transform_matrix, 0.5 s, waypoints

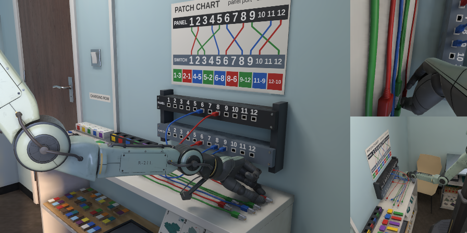R 549 570 15, 82 17 -54, -16 99 7, 12, tips 19 34 148, 21 78 150, 8 53 89, -13 48 80. Base. Camera 698 -254 411, -45 87 -20, 89 45 0
matrix: -0.544 -0.156 0.824 0.549 -0.024 0.985 0.170 0.570 -0.839 0.073 -0.540 0.015; gripper: 0.012; thumb: 0.019 0.034 0.148; index: 0.021 0.078 0.150; middle: 0.008 0.053 0.089; ring: -0.013 0.048 0.080
base: 0.000 0.000 0.000

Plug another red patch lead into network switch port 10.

matrix: -0.545 -0.156 0.824 0.548 -0.025 0.985 0.170 0.571 -0.838 0.072 -0.541 0.013; gripper: 0.006; thumb: 0.019 0.038 0.148; index: 0.021 0.075 0.150; middle: 0.008 0.052 0.089; ring: -0.013 0.049 0.079
base: 0.000 0.000 0.001
